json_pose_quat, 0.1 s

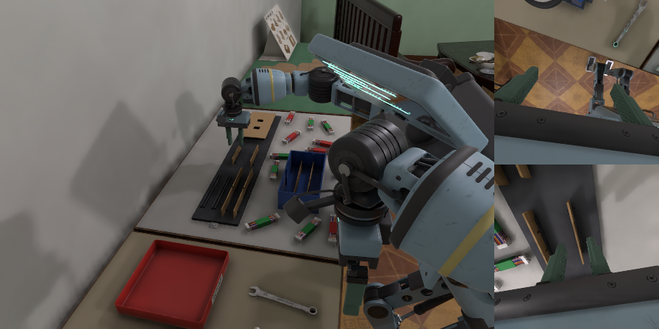R 646 -432 79, -1 -1 -100, 100 -10 -1, 31. L 314 357 330, 0 0 -100, 0 -100 0, 110. Base. Camera 387 749 781, 15 -82 -55, -99 -16 -4
{"right": {"position": [0.646, -0.432, 0.079], "rotation": [0.001, -0.740, -0.672, 0.006], "gripper": 0.031}, "left": {"position": [0.314, 0.357, 0.330], "rotation": [0.000, 1.000, 0.001, 0.000], "gripper": 0.110}, "base": [0.000, 0.000, 0.000]}

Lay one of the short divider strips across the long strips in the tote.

{"right": {"position": [0.646, -0.432, 0.062], "rotation": [-0.002, -0.740, -0.672, 0.008], "gripper": 0.019}}
